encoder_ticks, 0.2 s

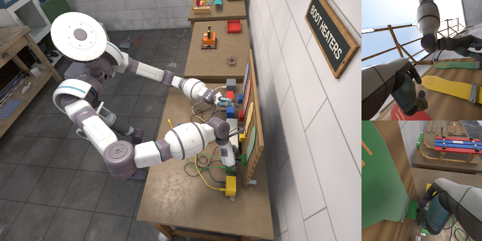R joints 121 44 -103 80 -110 78 -30, 923 -336 163, 46 31 -83, -11 -91 -40, 0, tips 22 43 133, 27 70 136, 9 56 79. L joints 74 19 -48 82 24 23 -27, 919 -99 323, 91 -40 15, 37 57 -74, 11, tips 24 -36 133, 26 -80 136, 9 -54 93. Torso joints 446. Base. Camera 802 -836 1127, -17 60 -78, 98 14 -11
3427,2549,878,2963,791,2934,1707,0,22,43,133,27,70,136,9,56,79,2895,2267,1496,2985,2320,2306,1746,11,24,-36,133,26,-80,136,9,-54,93,446,0,0,2048

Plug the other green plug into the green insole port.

3440,2584,890,3016,798,2932,1702,7,23,37,133,26,78,135,9,55,86,2895,2267,1497,2986,2320,2305,1746,11,24,-36,133,26,-80,136,9,-55,93,446,0,0,2048
